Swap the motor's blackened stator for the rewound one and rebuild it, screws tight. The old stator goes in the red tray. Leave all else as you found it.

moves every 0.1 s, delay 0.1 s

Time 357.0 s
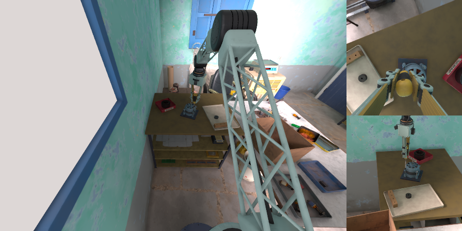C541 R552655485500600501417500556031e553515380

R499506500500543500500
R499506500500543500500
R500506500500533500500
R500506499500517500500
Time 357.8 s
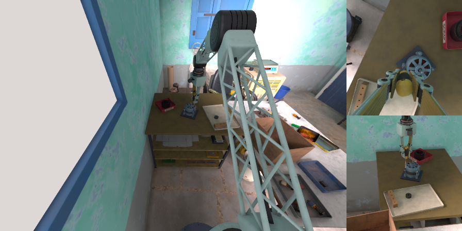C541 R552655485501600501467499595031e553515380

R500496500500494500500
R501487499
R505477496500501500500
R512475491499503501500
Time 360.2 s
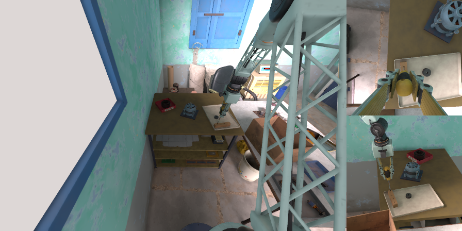C541 R605663445499599512509488599031e585492358

R500507500
R500506500
R500505501
R500504502
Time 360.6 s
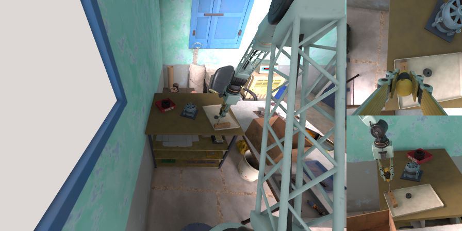C541 R605666446499599512509488599031e586494359

R499503503
R499504503499500499500
hold
hold
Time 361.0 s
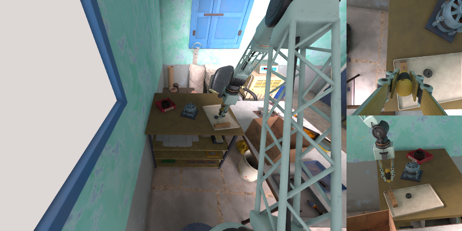C541 R604668447499599511509489599031e586495361

hold
hold
R500502504497500500500
R499504507495500499500
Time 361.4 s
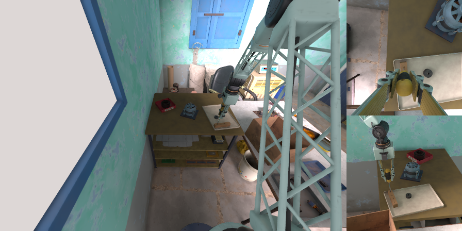C541 R604668447499599511509489599031e585496361

R499505506496500499500
R500505501
R500503500501500500500
R500505502498500500500
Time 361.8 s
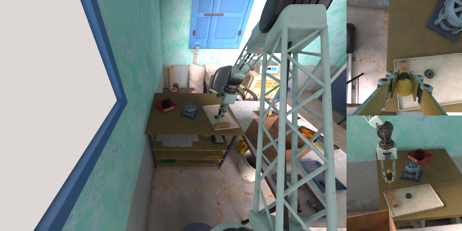C541 R604670448500600506509494599031e585499365

R499507504496500499500
R499507504496500499500
R499505503
R500504502499500500500
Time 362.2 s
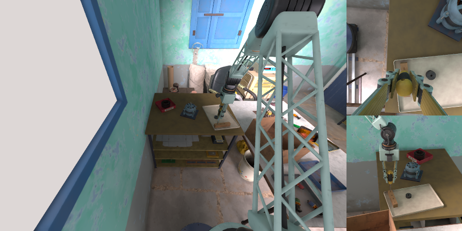C541 R604672450501600501509499600031e585503368

R500501500
hold
hold
hold
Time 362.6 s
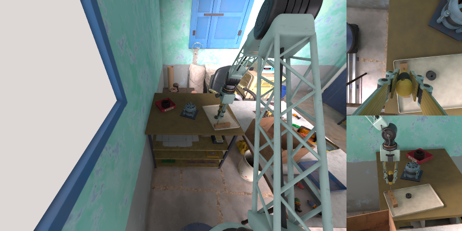C541 R604673450501600500509500600031e585504369

R500500500500500500536
hold
hold
hold
hold
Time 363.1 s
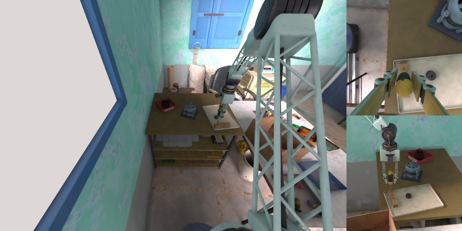C541 R604673450501600500509500600049e585504369

hold
hold
hold
R501499500500500506500
R502498500500500513500
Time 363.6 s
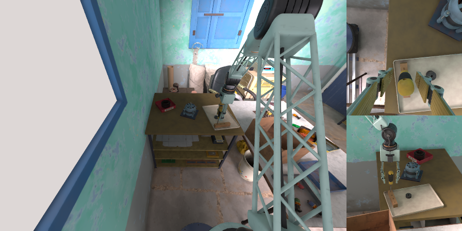C541 R604673450501600500509500600068e585504369

R505497500500499521500
R505497501501498527500
R507497501502498531500
R507496501502499532500
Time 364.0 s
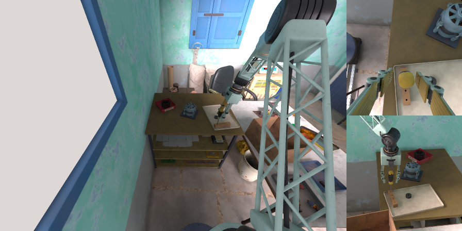C541 R605672450476597500507502600068e598509368

R506495502502499533500
R505496502502499533500
R506497501502499529500
R505497500502499523460
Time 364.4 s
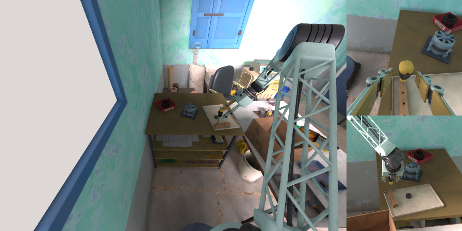C541 R607670450438578500504503600068e620526371

R502497500502500514460
R501499500501501507460
R499500500500501503460
R499500501500500501460
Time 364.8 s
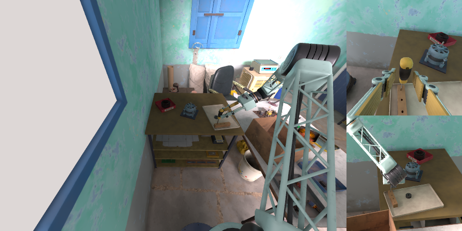C541 R609669450423563501503502600044e630538372

R500500500500500500490
R500500500500500500490
R500500500500500500490
hold
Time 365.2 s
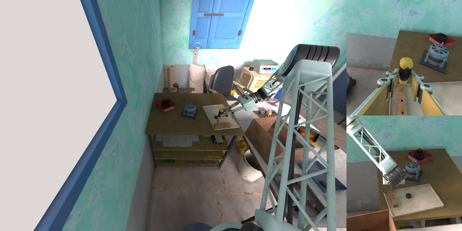C541 R609669450422563501503502600032e630539372

R500500500501500500500
hold
hold
hold
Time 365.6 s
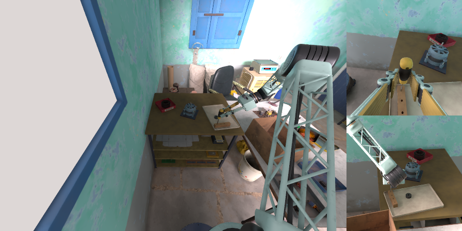C541 R609669450422563501503502600032e630539372

R500493500
R499484501
R499474501
R499470501
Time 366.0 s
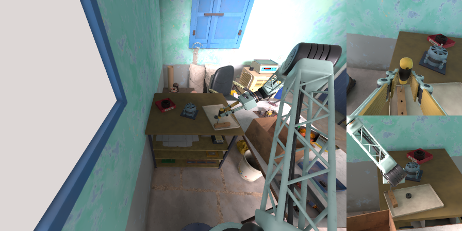C541 R609666450422563501503502600032e629537371

R501468502502498499500
R504471504504496497500
R509485509509490493500
R515498513514484489500
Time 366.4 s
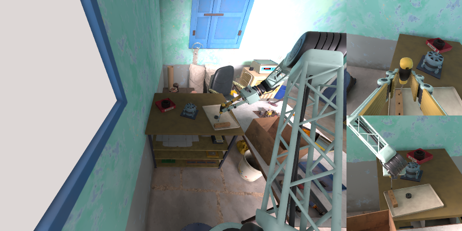C541 R609653452424565501501499600032e626528368

R518506515517482487500
R518507515518482487500
R519507515519483486500
R519507516519483485500
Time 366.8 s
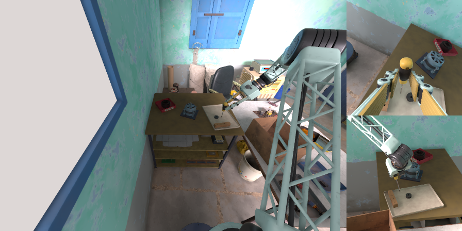C541 R616653457435576500474478594032e623526369

R518506515519483484500
R518506516518483484500
R518507516518483484500
R519509516518482485500
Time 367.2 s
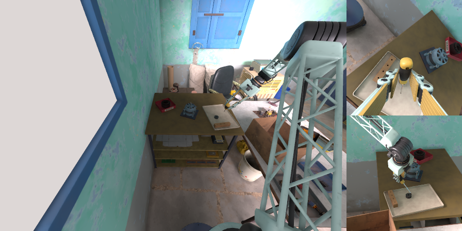C541 R624656464451587507445463575032e619521368

R519512514519482485500
R518517514519483485500
R517522514519483485500
R517525514519483485500
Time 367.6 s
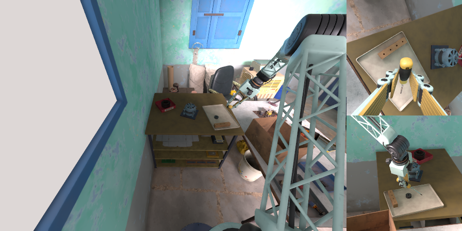C541 R631661470466592520421460546032e617517366

R515528513517484486500
R513530511516486487500
R512530510515487488500
R511528508513489490500
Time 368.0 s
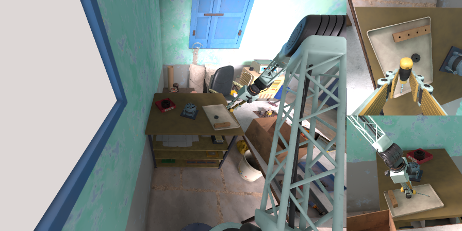C541 R637673476476590536406469516032e618518367

R511526507512490491500
R510526506511490491500
R508528504510491492500
R505527503508493494500
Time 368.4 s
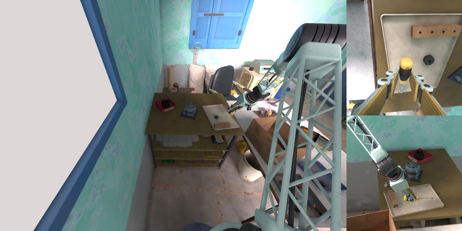C541 R642684480481586548402481495032e621524369

R503523501506495496500
R501516499503498497500
hold
hold
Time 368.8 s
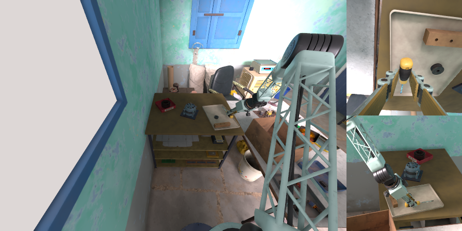C541 R643693481482582554402488486032e623530371

R500500500
R500501500500499500500
hold
hold
